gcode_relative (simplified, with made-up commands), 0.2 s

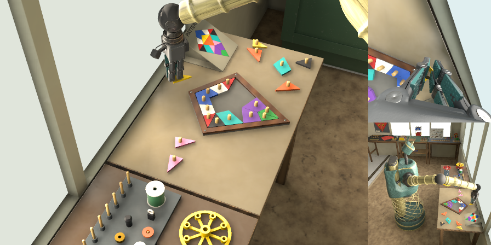R 872 -483 82, 0 0 -100, 58 -82 0, 11. Base. Camera 523 787 1281, 16 -65 -74, -97 -23 -2

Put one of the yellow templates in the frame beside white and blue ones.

G91 G1 X-21.3 Y4.2 Z0.5 A-0.1 B0.0 C-17.1 S7.0
